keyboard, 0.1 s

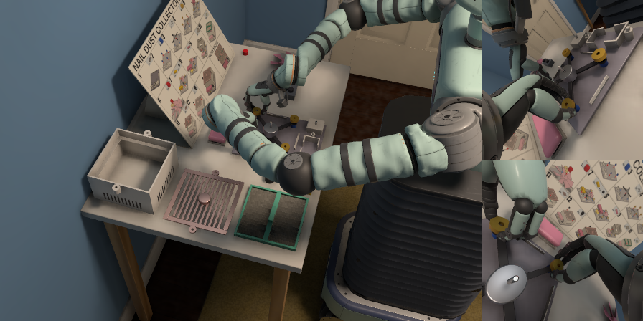R 53 1119 1074, 1 100 0, -91 1 42, 18, tips 11 23 105, 21 54 106, 5 54 105. L 22 1120 968, 0 100 0, -55 0 -84, 18, tips 15 -23 105, 20 -54 105, 5 -54 106. Base. Camera 1166, 1 78 62, 100 -1 0

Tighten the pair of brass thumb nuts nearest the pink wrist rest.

R> q11 z2 index 0 1 0 middle 0 1 0 L> q11 z2 index 0 -1 0 middle 0 -1 0
